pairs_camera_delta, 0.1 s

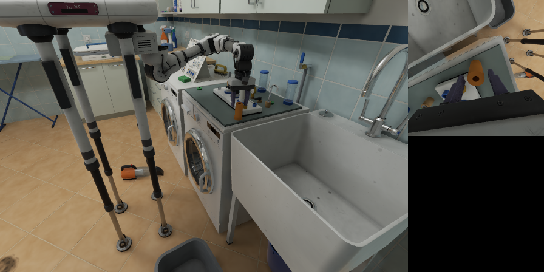R 167 -153 922, 0 84 53, -98 11 -17, 52. Base. Camera 1307, -1 -85 -53

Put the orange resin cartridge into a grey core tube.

position x=+0 y=+9 z=+6 rotation rx=+0.2 ry=+0.2 rz=-0.3 | base forward=+0 left=+0 turn_left=+0.0
